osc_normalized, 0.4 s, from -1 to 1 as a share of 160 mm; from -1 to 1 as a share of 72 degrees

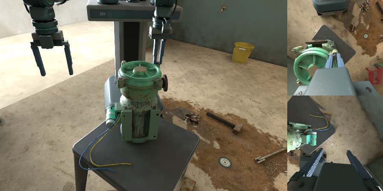R 722 -372 800, 0 0 -100, 0 -100 0, 80. L 659 9 800, -1 0 -100, 0 100 0, 12. Camera 1332 -195 1106, -80 18 -57, 19 98 5

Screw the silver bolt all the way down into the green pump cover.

[-0.002, 0.001, 0.003, 0.000, 0.000, 0.000, -1.00, -0.001, 0.000, 0.002, 0.000, 0.000, 0.000, 0.33]
